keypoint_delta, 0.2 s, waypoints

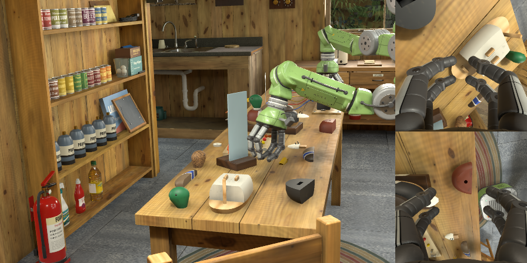R 557 406 2318, 0 100 0, 91 0 -41, 79, tips 19 -48 147, 18 48 147, -18 47 147, -18 -48 147. L 178 455 1550, -32 93 -17, -83 -36 -42, 18, tips 18 19 146, 18 -15 144, -18 -16 145, -18 16 145. Base. Camera 1375, -1 23 97, 100 4 0

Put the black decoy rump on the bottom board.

R500500500497500501505500498t500500500i500500500m500500500r500500500 L500500503489496492508505504t500504501i500492502m500493502r500507502 B500500500
